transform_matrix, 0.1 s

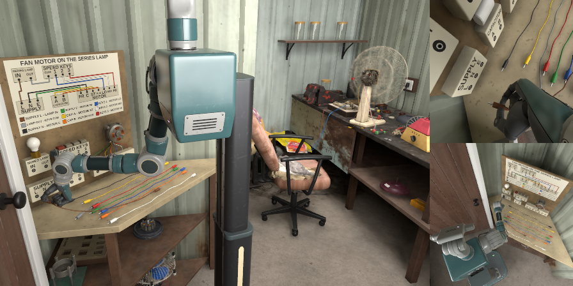R 523 -423 867, 78 2 -63, -53 -52 -67, 1, tips 18 35 106, 19 56 108, 6 45 63, -10 43 56, -22 41 51. Base. Camera 248 788 1520, -31 -88 -35, -94 34 0
matrix: 0.342 -0.527 0.778 0.523 -0.851 -0.525 0.018 -0.423 0.399 -0.669 -0.628 0.867; gripper: 0.001; thumb: 0.018 0.035 0.106; index: 0.019 0.056 0.108; middle: 0.006 0.045 0.063; ring: -0.010 0.043 0.056; little: -0.022 0.041 0.051
base: 0.000 0.000 0.000

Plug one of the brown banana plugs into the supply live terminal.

matrix: 0.225 -0.581 0.783 0.544 -0.917 -0.398 -0.032 -0.453 0.330 -0.710 -0.622 0.859; gripper: 0.000; thumb: 0.019 0.044 0.101; index: 0.021 0.047 0.103; ring: -0.010 0.044 0.055; little: -0.021 0.041 0.051
